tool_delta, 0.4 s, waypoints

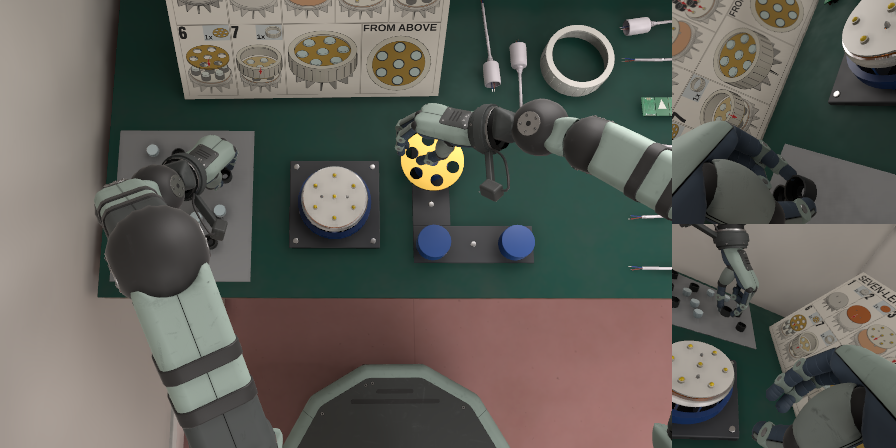R 117 975 333, -33 93 -16, -81 -19 55, 17, tips 12 25 104, 20 55 105, 5 55 105, -9 34 55. L -167 1053 325, 0 100 0, -48 0 -87, 9, tips 12 -24 104, 13 -55 105, 6 -37 58, -8 -35 51. Base. Camera 1106, 1 97 23, 100 -1 0

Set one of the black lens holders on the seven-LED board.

R499499500500500500501t500500500i500500500m500500500r500500500 L583467466500500500491t500496499i501504499m500500500r500500500 B500500500
